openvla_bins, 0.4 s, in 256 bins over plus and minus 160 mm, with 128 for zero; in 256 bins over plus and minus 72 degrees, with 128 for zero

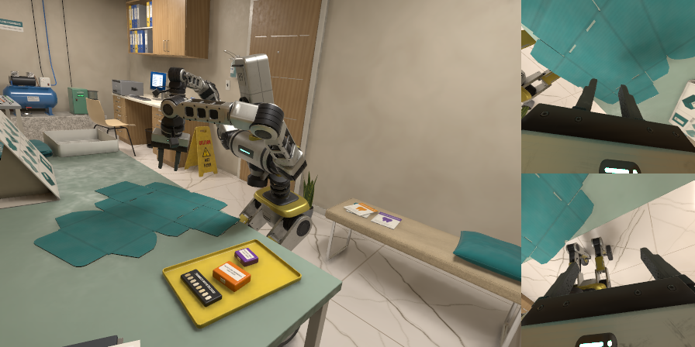R -366 -212 1256, -10 94 31, -57 -31 76, 110. L -310 -27 968, -24 83 50, -97 -16 -21, 40. Base. Camera 476, 10 -94 -31

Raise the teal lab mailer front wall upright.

128 128 128 128 128 128 255 103 141 131 145 86 115 92 128 128 128
